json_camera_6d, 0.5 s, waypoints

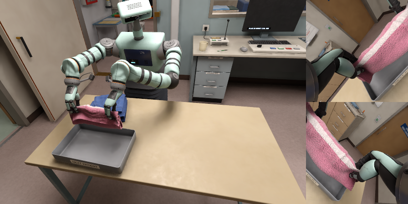R -356 38 765, 3 83 55, -14 55 -82, 7, tips 13 24 105, 18 43 106, 4 45 106. L -176 59 726, 2 83 55, 35 -53 77, 6, tips 16 -32 103, 18 -51 105, 6 -50 105. Base. Camera 653, -5 -80 -60
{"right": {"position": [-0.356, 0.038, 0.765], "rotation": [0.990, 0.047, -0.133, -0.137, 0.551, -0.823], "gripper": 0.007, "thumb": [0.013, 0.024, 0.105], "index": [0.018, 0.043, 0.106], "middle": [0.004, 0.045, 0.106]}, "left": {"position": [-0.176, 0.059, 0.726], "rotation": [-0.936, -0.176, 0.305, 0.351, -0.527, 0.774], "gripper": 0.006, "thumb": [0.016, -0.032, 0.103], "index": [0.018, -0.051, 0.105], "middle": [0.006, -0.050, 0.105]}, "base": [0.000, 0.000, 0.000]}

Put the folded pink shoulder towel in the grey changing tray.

{"right": {"position": [-0.368, 0.122, 0.715], "rotation": [0.990, 0.051, -0.133, -0.141, 0.449, -0.882], "gripper": 0.000, "thumb": [0.019, 0.070, 0.077], "index": [0.013, 0.011, 0.085], "middle": [0.005, 0.028, 0.096]}, "left": {"position": [-0.190, 0.142, 0.674], "rotation": [-0.938, -0.173, 0.300, 0.346, -0.425, 0.836], "gripper": 0.000, "thumb": [0.019, -0.069, 0.079], "index": [0.016, -0.023, 0.090], "middle": [0.004, -0.033, 0.097]}, "base": [0.000, 0.000, 0.000]}
